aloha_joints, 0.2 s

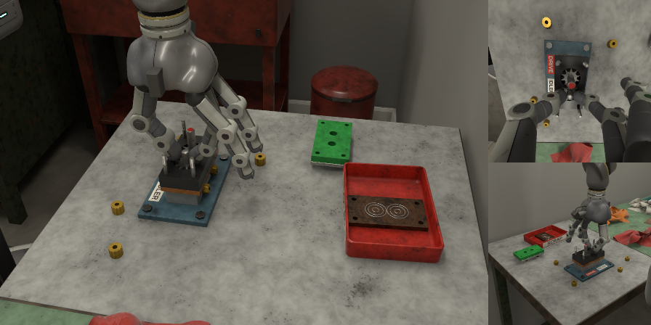R joints 11 27 13 124 -18 33 -6, 504 7 86, 2 2 -100, 99 11 3, 9, tips 0 -17 176, 30 95 176, 0 16 178, -30 94 176. Torso joints 771. Base. Camera 780 -533 512, -26 75 -60, 95 31 -3
[0.192, 0.472, 0.221, 2.160, -0.319, 0.580, -0.105, 0.06, 0.000, -0.017, 0.176, 0.030, 0.095, 0.176, 0.000, 0.016, 0.178, -0.030, 0.094, 0.176, 0.771, 0.000, 0.000, 0.000]

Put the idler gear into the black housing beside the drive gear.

[0.191, 0.473, 0.221, 2.160, -0.319, 0.580, -0.105, 0.10, 0.000, -0.020, 0.176, 0.030, 0.095, 0.176, 0.000, 0.019, 0.178, -0.030, 0.095, 0.176, 0.771, 0.000, 0.000, 0.000]
